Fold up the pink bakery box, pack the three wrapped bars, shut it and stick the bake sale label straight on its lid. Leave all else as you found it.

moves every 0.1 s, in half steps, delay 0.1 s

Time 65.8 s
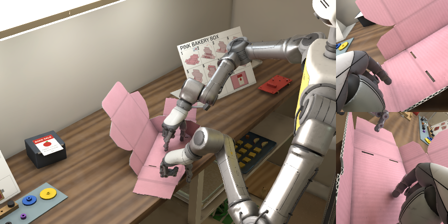C530 R510759621499600499429499430052t511503634i516596636m507547577r489544569e583695707 L511754564503599512597500477053t511496634i516402636m507453580r490456571e569739479

Rt500507500i501494500m500500497r500500497 L438490539
Rt500503500i501498500m500500497r500500497 L431486538
R506526503t499501500i500499500m500500497r500501497 L444484545
Rt499500501i500500501 L463484558
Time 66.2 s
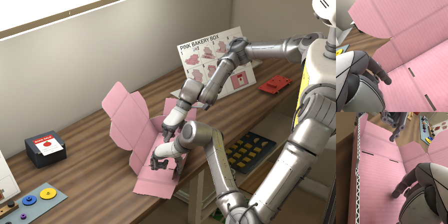C530 R510759621500600500429500430047t512507634i516594635m507547574r489544565e583694706 L501753573503599513597500477054t511497634i516402636m507453580r490456571e561738489

Ri500501501m501500500r500501500 L482486567
Rt499499500i500502500m500500502r500500502 L502492568501500501500e474500555
Ri500503500m500500504r500499504 L518500567e485504552
Rt499497500 L528510558
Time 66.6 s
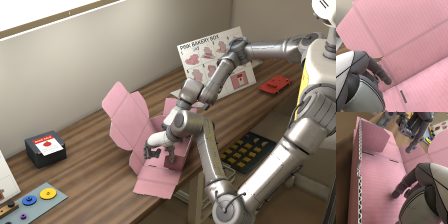C530 R510759621500600500429500430047t511507634i516594636m507547573r489545564e583694706 L496750586503599513597500477054t511497634i516401636m507453580r490456571e553737501

Rm500500503r500499503 L537516550
Ri500503500m500500502r500500502 L542522535
Rm500500502r500500502 L543524521t500500499
L531518510
